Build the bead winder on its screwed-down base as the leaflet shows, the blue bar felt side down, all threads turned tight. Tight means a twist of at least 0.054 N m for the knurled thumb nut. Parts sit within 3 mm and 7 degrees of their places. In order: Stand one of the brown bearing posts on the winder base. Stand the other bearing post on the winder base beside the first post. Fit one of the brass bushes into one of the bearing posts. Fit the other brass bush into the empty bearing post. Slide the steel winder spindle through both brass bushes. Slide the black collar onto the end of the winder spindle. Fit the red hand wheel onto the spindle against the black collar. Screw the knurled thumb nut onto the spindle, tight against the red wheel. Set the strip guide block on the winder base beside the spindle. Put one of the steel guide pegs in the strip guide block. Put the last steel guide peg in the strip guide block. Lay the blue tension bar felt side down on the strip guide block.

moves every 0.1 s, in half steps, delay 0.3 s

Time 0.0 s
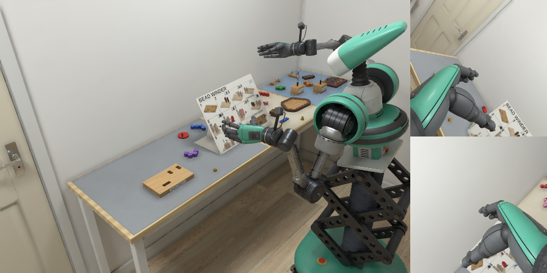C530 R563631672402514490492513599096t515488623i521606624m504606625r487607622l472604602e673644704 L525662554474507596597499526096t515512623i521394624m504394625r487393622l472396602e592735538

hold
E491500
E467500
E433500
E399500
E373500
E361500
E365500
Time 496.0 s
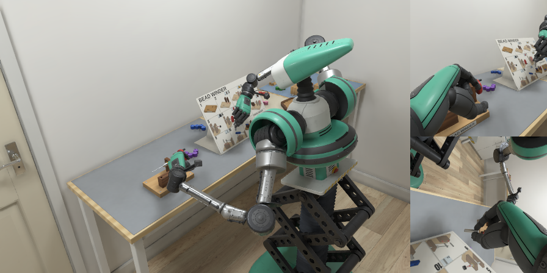C530 R524706631443582499505502400000t515539624i516558625m507545565r490542557l478542552e625632669 L471711561536564568541554427016t515475624i515431626m506457574r490460566l479461559e534714474

B496556500
B496553500
B497551500
B497549500
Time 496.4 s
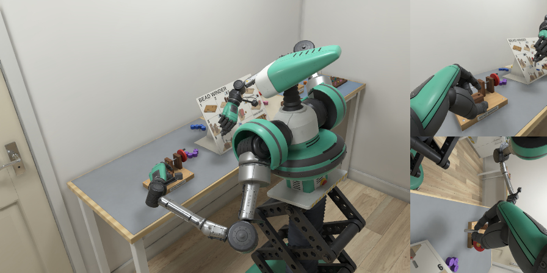C530 R507706613443582499505502400000t515539624i516558625m507545565r490542557l478542552e608632651 L454711543536564568541554427016t515475624i515431626m506457574r490460566l479461559e517714456

B497547500
B497544500
B497541500
B497537500
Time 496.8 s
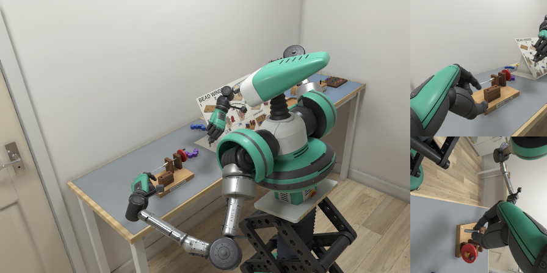C530 R493706598443582499505502400000t515539624i516558625m507545565r490542557l478542552e593632635 L440711527536564568541554427016t515475624i515431626m506457574r490460566l479461559e503714440

B498534500
Rt501507498 B498531500
B498529500
B498525500
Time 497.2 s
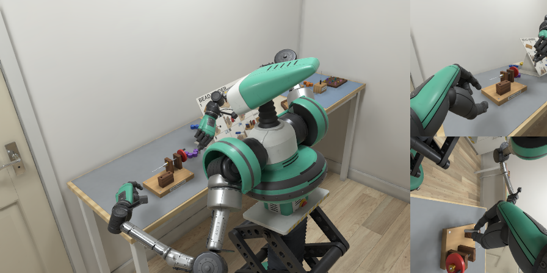C530 R482706586443582499505502400000t515539624i516558625m507545565r490542557l478542552e582632622 L429711515537564568541554427016t515475624i515431626m506457574r490460566l479461559e491714427

B499521500
B499517500
B499514500
B499510500
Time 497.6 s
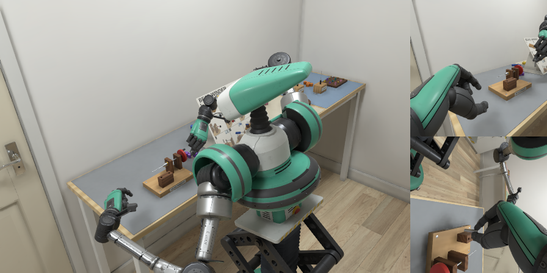C530 R474706577443582499505502400000t515539624i516558625m507545565r490542557l478542552e574632613 L421711506537564568541554427016t515475624i515431626m506457574r490460566l479461559e483714419

B500506500
hold
hold
hold
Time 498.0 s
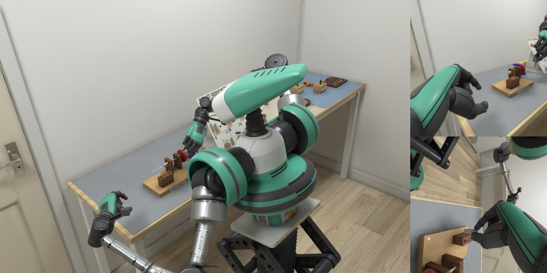C530 R470706573443582499505502400000t515539624i516558625m507545565r490542557l478542552e570632609 L417711503537564568541554427016t515475624i515431626m506457574r490460566l479461559e479714414

hold
hold
R484500494 L502508519495502493500
R467504488 L504514540487504486500
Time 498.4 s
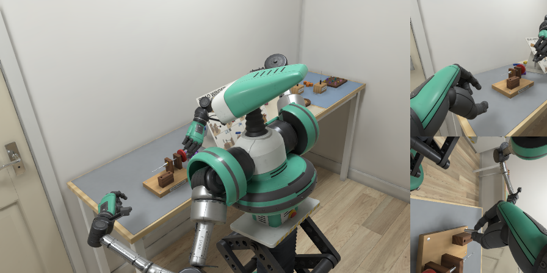C530 R471706574443582499505502400000t515539624i516558625m507545565r490542557l478542552e569632609 L417711503536564567541554427016t515475624i515431626m506457574r490460566l479461559e478714414

R450506485498500501500 L506520559480506480500
R439506481 L505524566478506479500
R434506479499502503500 L504522568476502480500
R434506479 L504518568474500481500e424442505
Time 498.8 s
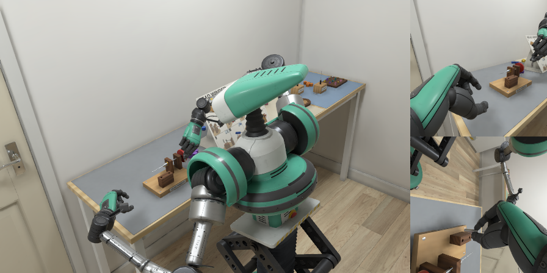C530 R466706572443582499505502400000t515539624i516558625m507545565r490542557l478541552e566632608 L418713508542565563543547423016t515475624i515431626m506457574r490460566l479461559e475712414

R434506479 L501514567473496483500e419430509
R434506479499500503500 L498512564469494485500
R442512482 L493510560471490489500
R454516485 L493506553473488492500
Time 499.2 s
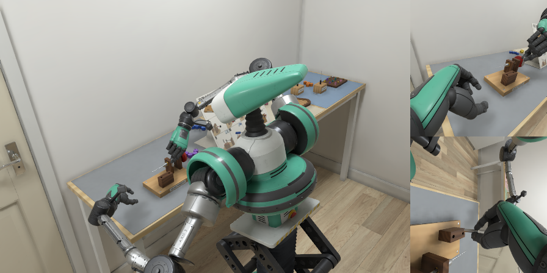C530 R452708568442582499504501400000t515539624i516558625m507545565r490542557l478542552e553635606 L419717522554568550546526415016t515475624i515431626m506457574r490460566l479461559e461703414

R474522492498502501500 L494504540479488496500
R492522497 L494500527484492498500
R501514502 L497500512
R503504501501500502500 L498500505498498501500
